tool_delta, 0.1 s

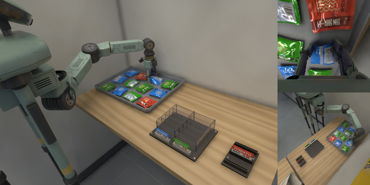R 18 595 1131, 0 100 0, 57 0 82, 57. Base. Camera 1438, -7 53 85, 99 12 0

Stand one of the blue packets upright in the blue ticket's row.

R500500480500500500499 B500500500
